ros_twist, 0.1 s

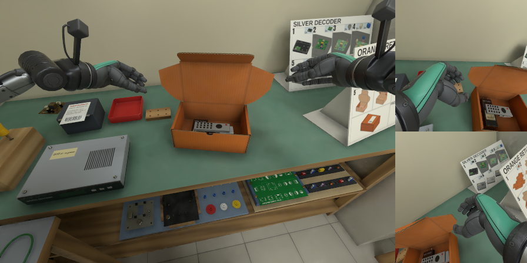R 624 -195 225, 41 74 -54, 87 -49 0, 37, tips 15 21 125, 21 73 126, 4 73 126, -12 73 122, -28 75 109. L 593 233 192, 30 -70 -65, -93 -36 -4, 36, tips 15 -22 124, 21 -73 125, 4 -72 125, -13 -73 122, -28 -75 109. Base. Head 7 34. Camera 161 10 437, 71 10 -70, 12 -99 -2

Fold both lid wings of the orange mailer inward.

right_twist: {linear: {x: 0.116, y: 0.028, z: 0.018}, angular: {x: 0.11, y: -0.08, z: 0.32}}
right_gripper: {position: 0.037}
right_thumb: {thumb_x: 0.000, thumb_y: 0.000, thumb_z: 0.000}
right_index: {index_x: 0.000, index_y: 0.000, index_z: 0.000}
right_middle: {middle_x: 0.000, middle_y: 0.000, middle_z: 0.000}
right_ring: {ring_x: 0.000, ring_y: 0.000, ring_z: 0.000}
right_little: {little_x: 0.000, little_y: 0.000, little_z: 0.000}
left_twist: {linear: {x: 0.198, y: -0.024, z: 0.075}, angular: {x: -0.45, y: -0.09, z: -0.04}}
left_gripper: {position: 0.036}
left_thumb: {thumb_x: 0.000, thumb_y: 0.000, thumb_z: 0.000}
left_index: {index_x: 0.000, index_y: 0.000, index_z: 0.000}
left_middle: {middle_x: 0.000, middle_y: 0.000, middle_z: 0.000}
left_ring: {ring_x: 0.000, ring_y: 0.000, ring_z: 0.000}
left_little: {little_x: 0.000, little_y: 0.000, little_z: 0.000}
cmd_vel: {linear: {x: 0.000, y: 0.000}, angular: {z: 0.00}}
head: {pan: 0.00, tilt: 0.00}
